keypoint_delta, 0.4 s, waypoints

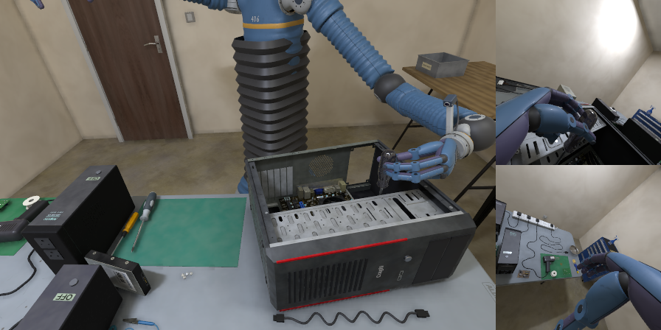R -558 -29 949, 0 100 0, -76 0 -65, 116, tips 15 -27 139, 23 111 142, 6 111 142, -11 112 137. L 283 351 498, -97 21 16, 17 8 98, 28, tips 15 -22 145, 23 -66 142, 6 -65 142, -9 -36 58. Camera 598, -5 55 83, 100 9 0

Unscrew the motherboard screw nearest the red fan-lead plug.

R500501499 L500501499497499485502501514t502477499i499513496m500512495r500500500
